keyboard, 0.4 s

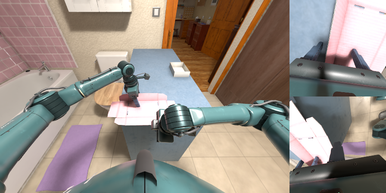R 57 409 236, -14 91 38, -4 38 -92, 0. L -40 410 433, 22 97 8, 3 8 -100, 85. Base. Head 0 42. Camera 1289, 0 67 74, 100 0 0

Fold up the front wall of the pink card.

R> a9 f33 w27 i3 L> a1 f9
